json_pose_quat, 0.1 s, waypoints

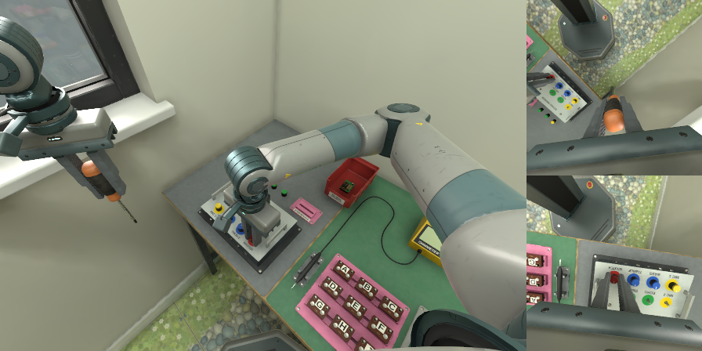R 408 -47 63, 0 0 -100, 82 57 0, 18. L 477 227 255, 1 0 -100, -3 100 0, 29. Base. Head -12 49. Camera 132 -15 628, 64 -14 -75, -21 -98 0
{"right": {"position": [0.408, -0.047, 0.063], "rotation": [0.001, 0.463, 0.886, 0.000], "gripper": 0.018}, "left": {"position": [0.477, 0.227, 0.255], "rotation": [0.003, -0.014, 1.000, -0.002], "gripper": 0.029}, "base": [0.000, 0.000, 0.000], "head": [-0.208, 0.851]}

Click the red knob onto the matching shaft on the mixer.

{"right": {"position": [0.408, -0.048, 0.054], "rotation": [0.003, 0.463, 0.887, 0.000], "gripper": 0.000}, "left": {"position": [0.477, 0.226, 0.256], "rotation": [0.001, -0.016, 1.000, 0.000], "gripper": 0.000}, "head": [-0.206, 0.851]}
